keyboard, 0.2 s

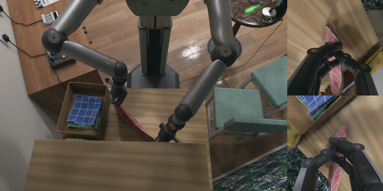R -183 1068 396, -20 94 -28, 57 35 75, 0, tips 0 -7 145, 23 -4 144, 0 9 149, -23 -4 144. L 62 1068 170, -26 94 -22, -73 -34 -60, 0, tips 0 10 145, 23 5 144, 0 -7 149, -23 4 144. Base. Camera 2008, -2 93 38, 100 3 0

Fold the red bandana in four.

R> d6 f12 w7 k1 j1 L> d7 f11 w6 k1 j1
